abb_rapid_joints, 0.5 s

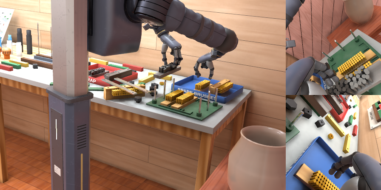R joints 67 19 -78 54 105 -59 -85, 638 -49 97, 23 6 -97, -21 98 1, 46, tips 15 16 125, 24 77 126, 7 78 125, -10 40 66, -21 39 60. L joints 74 37 -89 114 76 -50 -1, 431 5 173, 0 0 -100, -21 98 0, 29, tips 15 -26 124, 24 -69 125, 7 -70 125, -10 -43 56, -22 -41 51. Torso joints 740. Base. Camera -775 -1063 561, 66 68 -32, 73 -68 6
T_ROB_R: MoveAbsJ [67.5,19.1,-77.8,54.0,105.4,-58.7,-85.4], vmax, fine, tool0;
T_ROB_R: g_MoveTo 45.8;
T_ROB_R: Set_thumb [15.3,16.4,124.7];
T_ROB_R: Set_index [23.8,76.9,125.7];
T_ROB_R: Set_middle [6.7,77.5,125.4];
T_ROB_R: Set_ring [-9.8,40.0,66.0];
T_ROB_R: Set_little [-21.3,39.0,59.8];
T_ROB_L: MoveAbsJ [74.2,37.1,-88.9,113.9,75.8,-50.3,-1.2], vmax, fine, tool0;
T_ROB_L: g_MoveTo 28.8;
T_ROB_L: Set_thumb [15.2,-25.6,124.2];
T_ROB_L: Set_index [23.9,-69.3,125.3];
T_ROB_L: Set_middle [6.5,-69.5,124.7];
T_ROB_L: Set_ring [-10.2,-42.6,56.0];
T_ROB_L: Set_little [-21.9,-41.4,50.8];
Set_torso [739.5];
Set_base [0.0,0.0,0.0];

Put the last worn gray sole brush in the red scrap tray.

T_ROB_R: MoveAbsJ [66.0,10.7,-76.0,41.1,105.0,-54.3,-95.1], vmax, fine, tool0;
T_ROB_R: Set_thumb [15.4,16.4,124.8];
T_ROB_R: Set_ring [-9.9,40.1,66.2];
T_ROB_R: Set_little [-21.1,39.0,59.8];
T_ROB_L: MoveAbsJ [71.5,60.8,-88.3,119.2,90.3,-47.5,-25.5], vmax, fine, tool0;
T_ROB_L: g_MoveTo 13.8;
T_ROB_L: Set_thumb [16.3,-44.6,119.1];
T_ROB_L: Set_index [22.5,-59.1,122.3];
T_ROB_L: Set_middle [6.1,-60.2,121.8];
T_ROB_L: Set_ring [-10.6,-42.2,55.6];
T_ROB_L: Set_little [-21.5,-41.6,50.5];
Set_base [0.1,0.0,0.0];
